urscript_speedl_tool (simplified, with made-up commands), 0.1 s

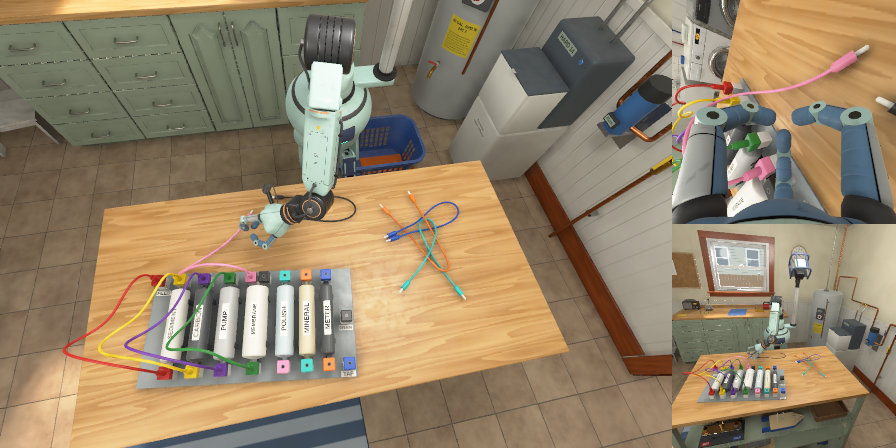R -215 850 387, -79 61 -5, 61 79 4, 20, tips 0 -18 132, 16 9 133, -16 9 132. Base. Camera 937, 4 90 44, 100 -4 0

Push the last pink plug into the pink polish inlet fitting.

speedl(in_tool([0.031, -0.003, 0.023, -0.19, 0.25, 0.95]), a=5)
rq_move(218)
set_thumb([0.000, 0.000, 0.000])
set_index([0.000, 0.000, 0.000])
set_middle([0.000, 0.000, 0.000])
set_base([0.000, 0.000, 0.00])
